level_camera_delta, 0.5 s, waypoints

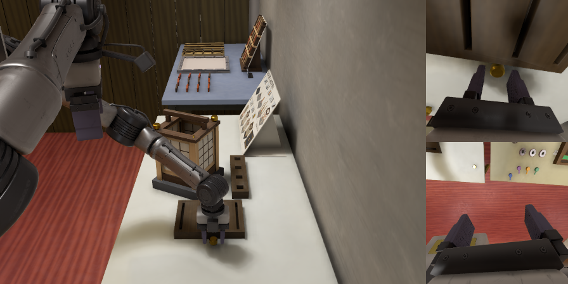R -208 264 612, 0 100 0, 24 0 -97, 94. L -11 821 972, 0 100 0, 100 0 -2, 42. Base. Camera 854, -1 45 89, 100 2 0

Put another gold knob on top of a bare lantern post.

R500500500 L500515501499500500500 B500500500
